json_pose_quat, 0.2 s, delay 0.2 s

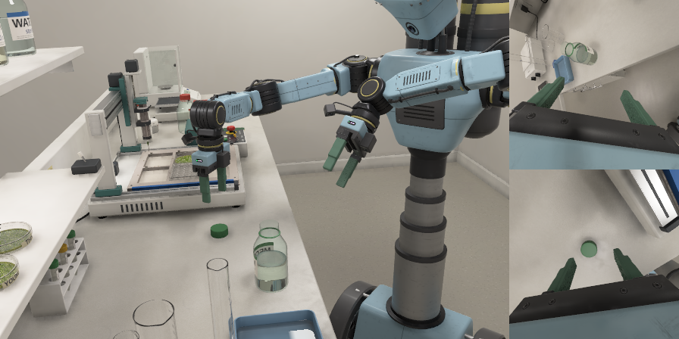R 593 -332 962, 1 0 -100, -97 -24 -1, 69. L 503 -23 1051, 67 -11 -74, -74 -15 -65, 104. Camera 1368 499 1459, -70 -62 -36, -65 76 -5
{"right": {"position": [0.593, -0.332, 0.962], "rotation": [0.003, -0.789, 0.615, -0.003], "gripper": 0.069}, "left": {"position": [0.503, -0.023, 1.051], "rotation": [0.195, -0.694, 0.621, -0.307], "gripper": 0.104}}

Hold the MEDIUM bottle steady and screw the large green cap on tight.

{"right": {"position": [0.604, -0.311, 0.928], "rotation": [0.001, -0.812, 0.583, -0.002]}, "left": {"position": [0.542, -0.034, 1.016], "rotation": [0.123, -0.798, 0.359, -0.469]}}
